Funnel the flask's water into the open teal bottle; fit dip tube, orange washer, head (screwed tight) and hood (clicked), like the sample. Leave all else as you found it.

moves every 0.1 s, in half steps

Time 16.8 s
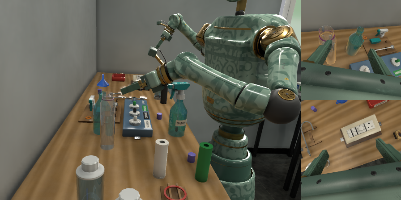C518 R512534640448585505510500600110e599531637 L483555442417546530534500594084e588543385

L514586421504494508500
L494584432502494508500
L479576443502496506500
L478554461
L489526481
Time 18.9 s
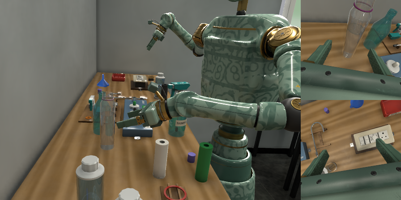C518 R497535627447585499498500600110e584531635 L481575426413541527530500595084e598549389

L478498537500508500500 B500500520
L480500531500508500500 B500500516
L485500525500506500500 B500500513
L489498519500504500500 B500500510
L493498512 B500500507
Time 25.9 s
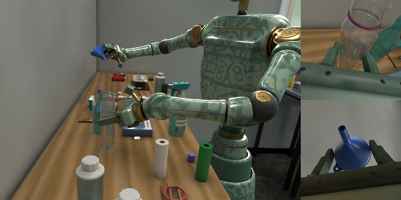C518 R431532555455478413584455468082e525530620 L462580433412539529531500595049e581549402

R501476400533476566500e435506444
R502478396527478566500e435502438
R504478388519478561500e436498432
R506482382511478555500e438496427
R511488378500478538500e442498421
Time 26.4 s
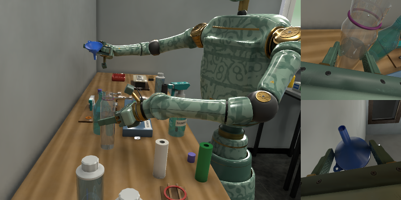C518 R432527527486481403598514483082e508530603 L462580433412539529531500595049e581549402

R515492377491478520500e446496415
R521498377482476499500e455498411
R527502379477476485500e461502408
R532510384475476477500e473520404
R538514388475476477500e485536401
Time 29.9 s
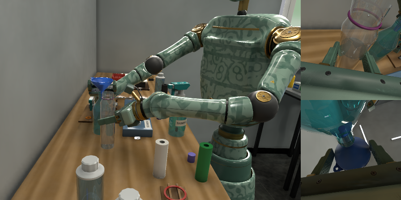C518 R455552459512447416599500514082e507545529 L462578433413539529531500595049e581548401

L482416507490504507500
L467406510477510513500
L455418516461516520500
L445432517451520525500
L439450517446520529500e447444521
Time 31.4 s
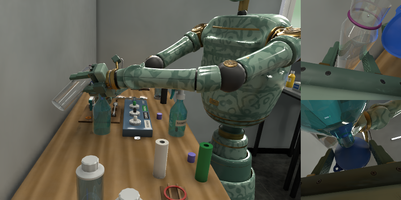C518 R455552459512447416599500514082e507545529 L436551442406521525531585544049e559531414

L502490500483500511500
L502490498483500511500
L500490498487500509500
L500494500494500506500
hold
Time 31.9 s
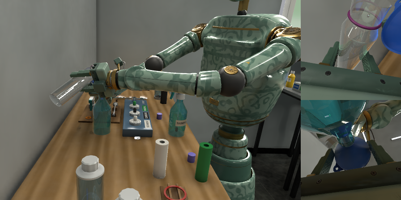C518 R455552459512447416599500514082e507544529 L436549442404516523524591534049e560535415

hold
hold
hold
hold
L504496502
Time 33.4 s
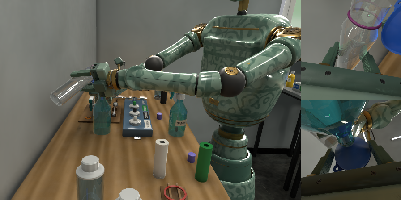C518 R455552459512447416599500514082e507544529 L436549442404516523523591534049e560535415

hold
hold
hold
hold
hold
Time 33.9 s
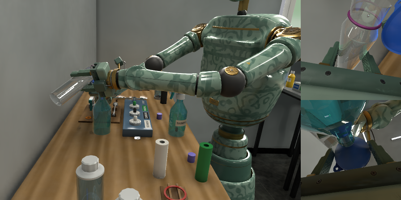C518 R455552459512447416599500514082e507544529 L436549442404516523523591534049e560535415

hold
hold
hold
hold
L500494500494500504500
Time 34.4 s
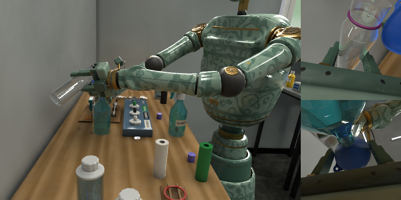C518 R455552459512447416599500514082e507544529 L436549442404516523523591534049e560535415

L500492498490500507500
L500492498490500507500
L500492498494500506500
L498492498494500506500
L500494498494500504500
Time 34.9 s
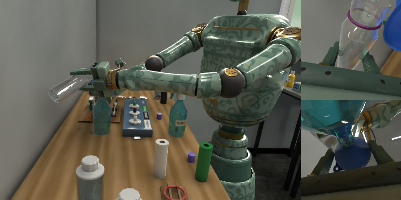C518 R455552459512447416599500514082e507544529 L436547441403513522519594527049e560536416

L500494498494500504500
L502494498494500504500
L502494500494500506500
L502494500494500506500
L502494500494500504500
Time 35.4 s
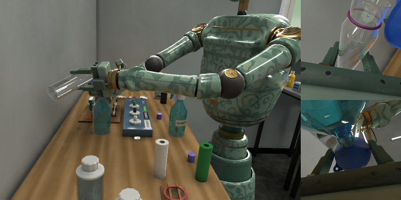C518 R455552459512447416599500514082e507544529 L436546441403510522515596522049e561537416

L502494500494500504500
hold
L502496502498500504500
hold
L502496500498500502500e502510506
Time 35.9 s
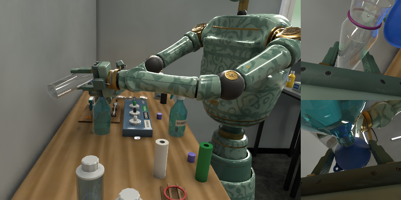C518 R455552459512447416599500514082e507544529 L436546441403509521513597519049e561538417

L502494500496500502500
hold
L500496502498500502500
L500496500498500502500
hold
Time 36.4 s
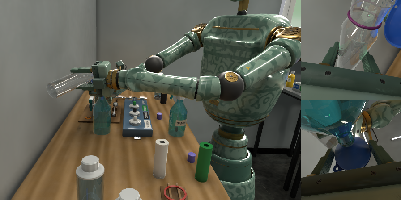C518 R455552459512447416599500514082e507544529 L436545441403508521512598517049e561539418

L502496500496500502500
hold
L502494502498500504500
L502494502498500504500
hold
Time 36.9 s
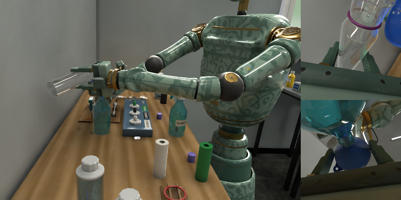C518 R455552459512447416599500514082e507544529 L436545441402507521510598515049e561540418

L502496500498500502500
L502496500496500502500
hold
L502496502498500502500
L502496502498500502500
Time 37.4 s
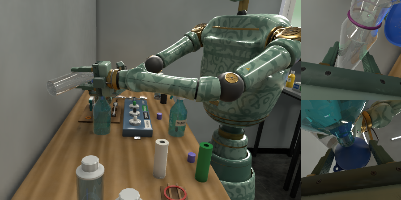C518 R455552459512447416599500514082e507544529 L436545441402507521509599513049e561540418

L502494502498500502500
L502494500498500502500
L502496500498500504500
L502496500496500504500
hold
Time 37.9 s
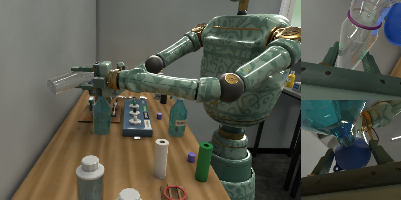C518 R455552459512447416599500514082e507544529 L436544441402505521508599511049e561540418

L502494502
L502496502498500502500
L502496500
L502496500496500502500
hold
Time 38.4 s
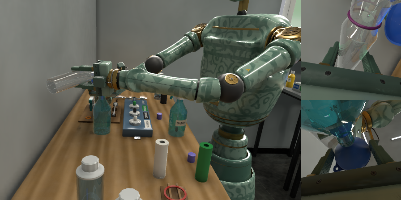C518 R455552459512447416599500514082e507544529 L436544441402505521507599509049e561540418

L502496502498500502500
L502496502498500502500e502512508
Re498502504 Le502512508
L502496500498500502500
L502494500496500504500
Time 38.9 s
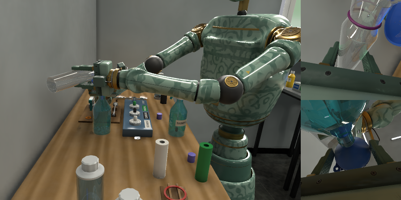C518 R455552459512447416599500514082e507545529 L436543441402504521506600508049e562542419

hold
L502496500498500502500
L502496500498500502500
hold
L502498500498500502500
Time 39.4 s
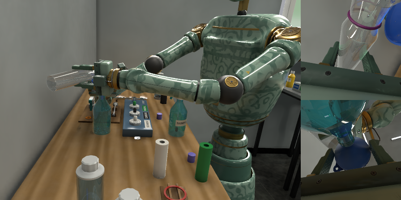C518 R455552459512447416599500514082e507544529 L436543441402503521504600506049e562542419

hold
hold
hold
hold
L502496502
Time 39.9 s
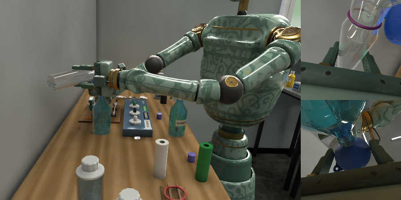C518 R455552459512447416599500514082e507544528 L436543441402502521503600505049e562542419

L502496502498500502500
L502496502
L502496500498498502500
L502496500498500502500
L502496502498500502500
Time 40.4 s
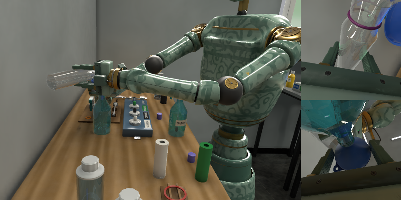C518 R455552459512447416599500514082e507544528 L436543441402502520502600504049e562543420

L502496500498500502500
L502498502498500502500
L502496500496500502500
hold
L502494500498500502500
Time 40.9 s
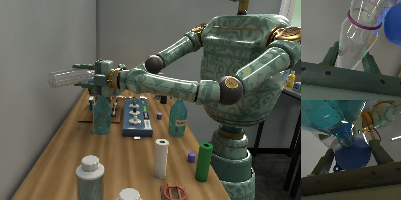C518 R455552459512447416599500514082e507544528 L436542441402501520501600501049e562543420

L502496500498500502500
L502496500498500502500
L502496502498500502500
L502496502498500502500
L502496502498500502500
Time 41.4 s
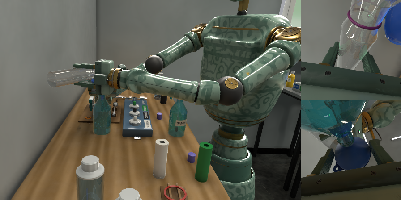C518 R455552459512447416599500514082e507544528 L436542442402500520500600500049e562543420

L502496502498500502500
L502494502496500502500
hold
L502496500498500502500
L502496500498500502500
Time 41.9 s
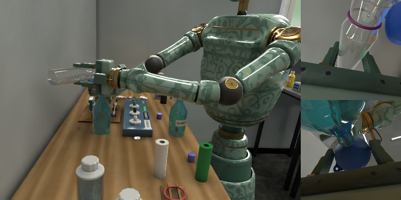C518 R455552459512447416599500514082e507544528 L436541442402499520499600497049e562544420

L502496500498500502500
L502494502498500502500
L502496502498500502500
L502494502496500504500
L502494502494500504500
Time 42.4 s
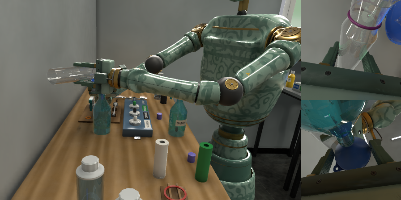C518 R455552459512447416599500514082e507544528 L436540442402498520497600495049e562544420

L502492502494500504500
L504492504494500504500
L504492504494500506500
L504492502496500506500
L502494502496500504500
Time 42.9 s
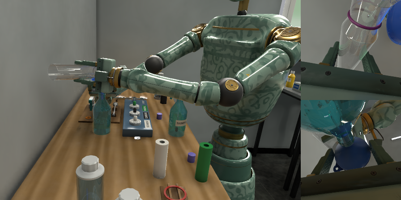C518 R455552459512447416599500514082e507544528 L437539442402495520493599490049e563545421

L502492502494500504500
L502492504494500504500
L504492504494500504500
L504494504494500504500
L504494502494500504500
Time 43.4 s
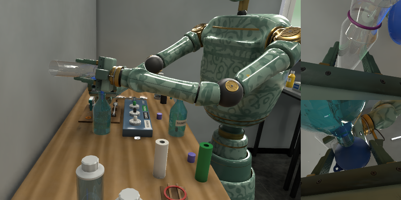C518 R455552459512447416599500514082e507544528 L437537443402493521490598484049e563545421

L504492502494500506500
L504492502494500506500
L502492504494500504500
L502492504494500504500
L504492504494500504500
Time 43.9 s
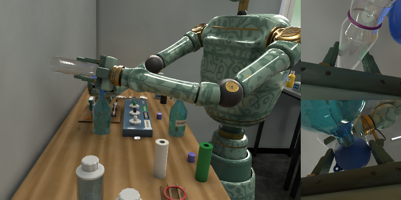C518 R455552459512447416599500514082e507544528 L438536444403490521486597479049e563545421

L504492504494500504500
L504492502494500506500
L504494502
L502496502498500502500
hold
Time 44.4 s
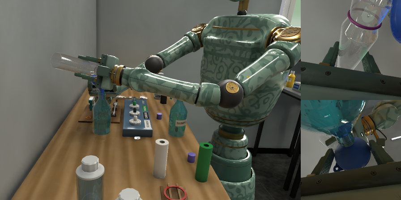C518 R455552459512447416599500514082e507544528 L438535444403488522483595475049e563546421

hold
hold
hold
hold
hold
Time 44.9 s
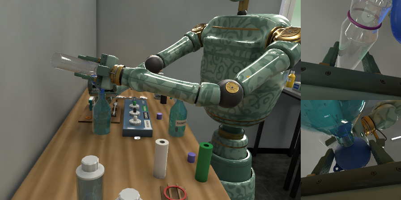C518 R455552459512447416599500514082e507544528 L438535444403488522483595475049e563546421

hold
Re497506512
hold
hold
hold
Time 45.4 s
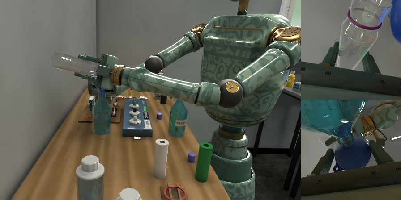C518 R455552459512447416599500514082e507545530 L438535445403488522483595475049e563546421

hold
hold
hold
hold
hold
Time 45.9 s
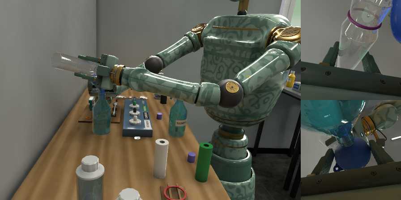C518 R455552459512447416599500514082e507545530 L438535444403488522483595475049e563546421

hold
hold
hold
hold
hold
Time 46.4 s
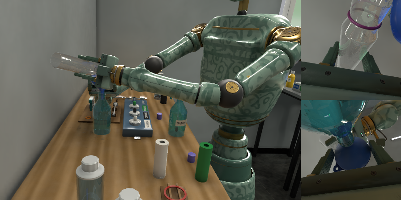C518 R455552459512447416599500514082e507545530 L438535444403488522483595475049e563546421

hold
hold
hold
hold
hold
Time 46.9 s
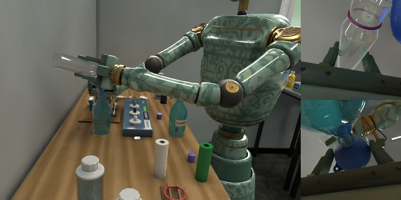C518 R455552459512447416599500514082e507545530 L438535444403488522483595475049e563546421

hold
hold
hold
hold
hold
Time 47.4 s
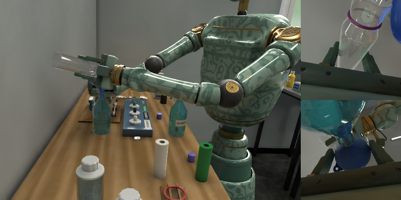C518 R455552459512447416599500514082e507545530 L438535444403488522483595475049e563546421

hold
hold
hold
hold
hold
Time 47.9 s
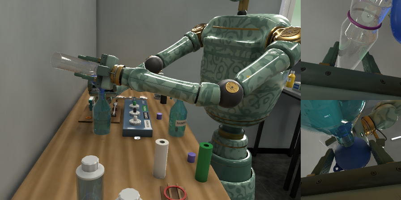C518 R455552459512447416599500514082e507545530 L438535444403488522483595475049e563546421

hold
hold
hold
hold
hold
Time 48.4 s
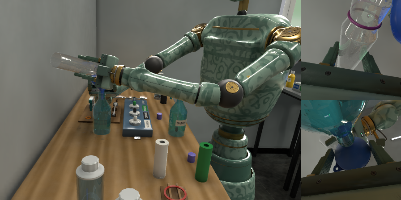C518 R455552459512447416599500514082e507545530 L438535444403488522483595475049e563546421

hold
hold
hold
hold
hold
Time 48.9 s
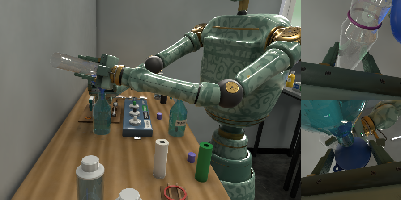C518 R455552459512447416599500514082e507545530 L438535444403488522483595475049e563546421

hold
hold
L498514494517500489500
L493530490533502478500
L491540485546502470500
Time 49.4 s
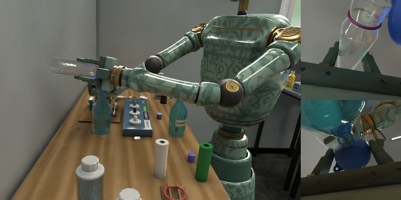C518 R455552459512447416599500514082e507545530 L437538443403493521490599486049e563545421

L493542486550500467500
L496540492554500463500
L500536498556500461500
L500532500558500461500
L504528502558500461500
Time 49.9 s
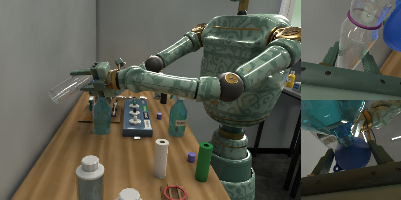C518 R455552459512447416599500514082e507545529 L436548441404516523523591534049e561539418

R498492500e492512536 L514522495558498463500
R500482500e484522571 L529520488558494463500
R504464502e479518589 L553516479564486463500
R504448504e478502583 L573518476570478464500
R501440512e474486575 L585532475572474466500
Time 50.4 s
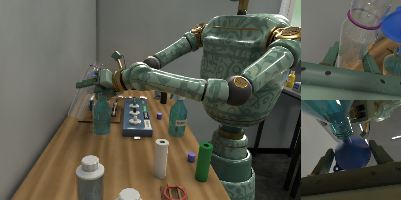C518 R455545459512447416599500514082e503547545 L446554437410532529542547578049e567542411

R495442522e477480563 L585550479568472468500
R488456531e483484549 L573576482554476473500
R482470539502500502500e490486538 L555592487537484482500
R463474562506500504500 L534588492521490489500
R447468585508502506500 L514564499
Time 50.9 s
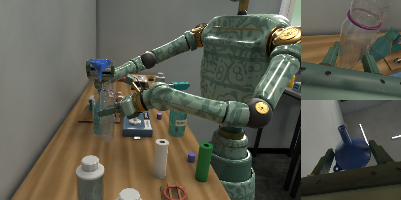C518 R451534468512449415599501514082e499542558 L462573433412539529531500595049e582557409

R442468601514508509500 L502540502500500500500
R444468607519512513500 L500526502
R450472609523518517500 L502516500
R458478610525522521500 L502512500
R466486616525524523500e513448603
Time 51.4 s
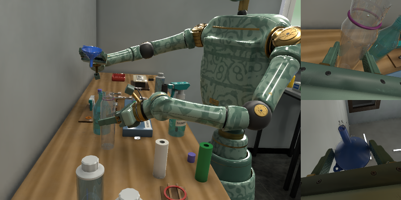C518 R437527496506466406599512502082e497531579 L462579433412538529531500595049e583559410

R470492619523526521500
R475498621520524509500
R483500621516522495500
R489506624507522474500
R494510618496522456500
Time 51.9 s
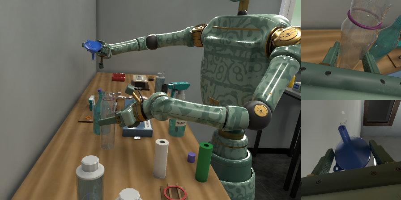C518 R432527527486481403598514483082e506521604 L462579433412538529531500595049e583559410

R496516612487522441500
R496518606477522435500
R499520598469522434500
R499522596465522434500
R499524592461524434500
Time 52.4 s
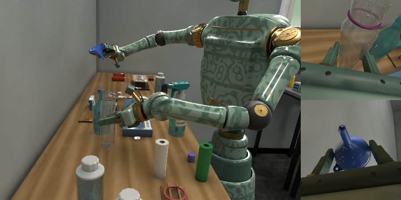C518 R431532555456478413583455469082e520516620 L462579433412538529531500595049e583559410

R499526586457526436500
R499530584453528435500
R500534582451528437500
R498534578449530441500
R498536578447532443500
